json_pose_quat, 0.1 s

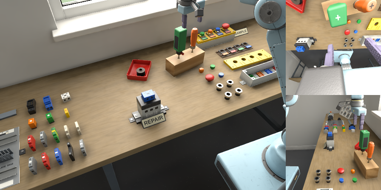R 586 176 274, -2 -1 -100, 24 -97 0, 72. Base. Camera -157 584 727, 68 -19 -71, -32 -95 -6
{"arm": {"position": [0.586, 0.176, 0.274], "rotation": [0.003, 0.993, 0.122, -0.010], "gripper": 0.072}, "base": [0.000, 0.000, 0.000]}

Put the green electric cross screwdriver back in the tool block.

{"arm": {"position": [0.555, 0.165, 0.271], "rotation": [0.004, 0.993, 0.121, -0.012]}}
